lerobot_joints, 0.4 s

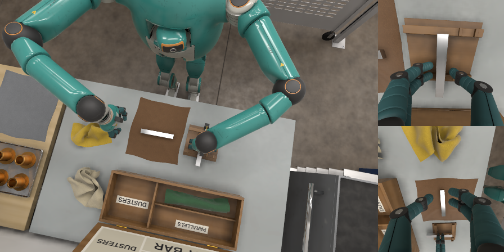R joints 103 53 -76 94 101 -90 -117, 489 -121 1013, -1 1 -100, -100 0 1, 29, tips 0 -24 145, 12 22 147, -12 22 146. L joints 90 60 -80 94 -88 79 141, 507 208 896, 0 0 -100, 3 100 0, 31, tips 0 25 146, 12 -23 147, -12 -24 147. Torso joints 469. Base. Camera 578 163 1804, -16 -3 -99, -20 98 0
{"right_j1.pos": 103.4, "right_j2.pos": 53.4, "right_j3.pos": -76.3, "right_j4.pos": 93.9, "right_j5.pos": 101.2, "right_j6.pos": -89.6, "right_j7.pos": -117.2, "right_grip.pos": 23, "right_thumb_x.pos": 0.0, "right_thumb_y.pos": -23.9, "right_thumb_z.pos": 145.4, "right_index_x.pos": 11.5, "right_index_y.pos": 22.5, "right_index_z.pos": 146.6, "right_middle_x.pos": -11.5, "right_middle_y.pos": 22.5, "right_middle_z.pos": 146.3, "left_j1.pos": 89.9, "left_j2.pos": 59.6, "left_j3.pos": -80.4, "left_j4.pos": 93.5, "left_j5.pos": -88.4, "left_j6.pos": 78.8, "left_j7.pos": 141.4, "left_grip.pos": 25, "left_thumb_x.pos": 0.0, "left_thumb_y.pos": 24.8, "left_thumb_z.pos": 145.6, "left_index_x.pos": 11.5, "left_index_y.pos": -23.1, "left_index_z.pos": 146.5, "left_middle_x.pos": -11.5, "left_middle_y.pos": -23.6, "left_middle_z.pos": 146.7, "t1.pos": 468.6, "forward.pos": 0.0, "left.pos": 0.0, "turn_left.pos": 0.0}

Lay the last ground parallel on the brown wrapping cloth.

{"right_j1.pos": 103.3, "right_j2.pos": 53.3, "right_j3.pos": -76.3, "right_j4.pos": 93.9, "right_j5.pos": 101.2, "right_j6.pos": -89.6, "right_j7.pos": -117.2, "right_grip.pos": 23, "right_thumb_x.pos": 0.0, "right_thumb_y.pos": -24.3, "right_thumb_z.pos": 145.8, "right_index_x.pos": 11.5, "right_index_y.pos": 22.2, "right_index_z.pos": 146.7, "right_middle_x.pos": -11.5, "right_middle_y.pos": 23.0, "right_middle_z.pos": 146.5, "left_j1.pos": 89.3, "left_j2.pos": 59.3, "left_j3.pos": -80.6, "left_j4.pos": 93.4, "left_j5.pos": -88.9, "left_j6.pos": 78.2, "left_j7.pos": 141.4, "left_grip.pos": 25, "left_thumb_x.pos": 0.0, "left_thumb_y.pos": 24.2, "left_thumb_z.pos": 145.5, "left_index_x.pos": 11.5, "left_index_y.pos": -23.3, "left_index_z.pos": 146.5, "left_middle_x.pos": -11.5, "left_middle_y.pos": -23.1, "left_middle_z.pos": 146.6, "t1.pos": 468.6, "forward.pos": 0.1, "left.pos": 0.1, "turn_left.pos": 0.0}
